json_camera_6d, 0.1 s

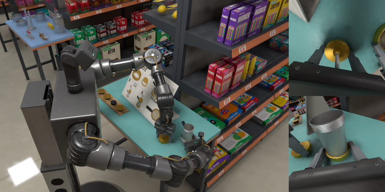R 252 245 1457, -27 -29 92, 96 -18 23, 67. L 115 246 1461, 0 79 61, 86 31 -40, 68. Base. Camera 1929, 0 -79 -62
{"right": {"position": [0.252, 0.245, 1.457], "rotation": [-0.096, -0.941, -0.324, 0.957, -0.177, 0.230], "gripper": 0.067}, "left": {"position": [0.115, 0.246, 1.461], "rotation": [0.505, -0.530, 0.681, 0.863, 0.311, -0.397], "gripper": 0.068}, "base": [0.000, 0.000, 0.000]}

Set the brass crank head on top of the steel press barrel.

{"right": {"position": [0.252, 0.246, 1.458], "rotation": [-0.097, -0.943, -0.319, 0.957, -0.177, 0.232], "gripper": 0.054}, "left": {"position": [0.116, 0.246, 1.461], "rotation": [0.504, -0.530, 0.682, 0.864, 0.310, -0.398], "gripper": 0.056}, "base": [0.000, 0.000, 0.000]}
